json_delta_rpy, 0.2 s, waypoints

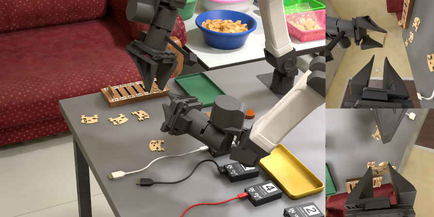R 485 -226 124, 34 7 -94, 86 39 34, 45. L 477 -152 127, 50 -86 13, 37 8 -92, 28. Camera 890 871 797, -31 -79 -53, -94 35 2

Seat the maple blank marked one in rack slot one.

{"right": {"position": {"x": 6.5, "y": 0.3, "z": 5.5}, "rotation": {"roll": 2.1, "pitch": -0.5, "yaw": -5.5}, "grip": 0.57}, "left": {"position": {"x": 4.4, "y": -28.9, "z": -8.1}, "rotation": {"roll": 0.3, "pitch": 0.4, "yaw": -0.3}}}
